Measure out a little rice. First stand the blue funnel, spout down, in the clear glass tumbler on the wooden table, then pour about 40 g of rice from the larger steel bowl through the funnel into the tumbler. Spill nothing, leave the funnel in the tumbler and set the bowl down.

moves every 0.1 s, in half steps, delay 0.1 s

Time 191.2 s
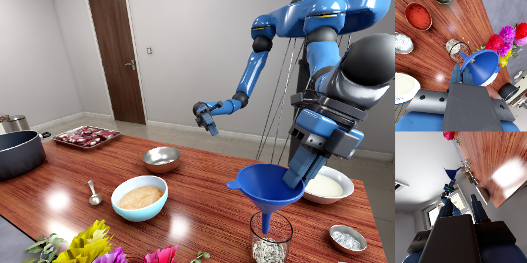C521 R509573445521506402536592513046e557573556 L539552334458590495410457488008e593524407

L539602492
L517496483
R499502496 L494398487
L484500519
R501498504 L486608542
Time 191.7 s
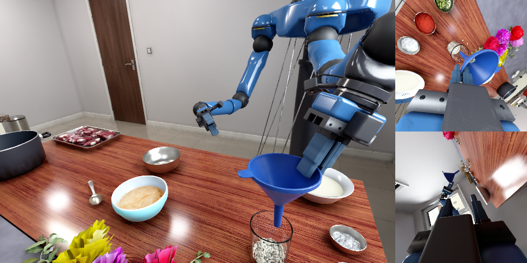C521 R510572445521506402536592513046e557573556 L542552331457590495411457488008e595522405

L497510527
R500500497 L509392499
L506470481
R502498503 L496610473
L487558478
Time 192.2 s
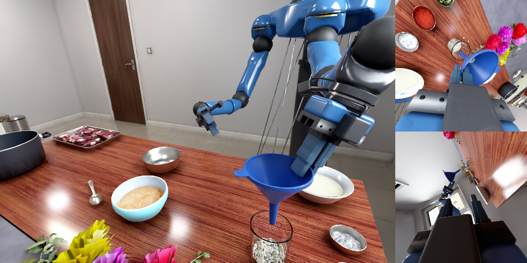C521 R510572446521506402536593513046e557573556 L541558334457590496410457488008e595526407

R498502497 L484402492
L501424512
R502494506 L530580528
L534592517
R499502496 L516440491
